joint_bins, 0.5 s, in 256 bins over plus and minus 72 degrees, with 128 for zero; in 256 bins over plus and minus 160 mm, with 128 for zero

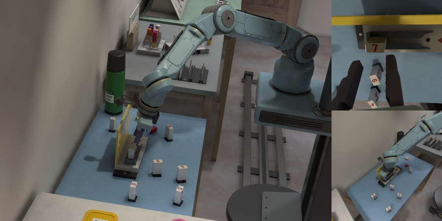R joints -35 67 26 63 -60 56 -135, 562 500 128, 27 6 -96, 23 -97 0, 35. Torso joints 526. Camera 280 2031 1053, 11 -88 -47, -98 -18 9

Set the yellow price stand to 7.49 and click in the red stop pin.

132 118 126 153 114 92 134 124 128
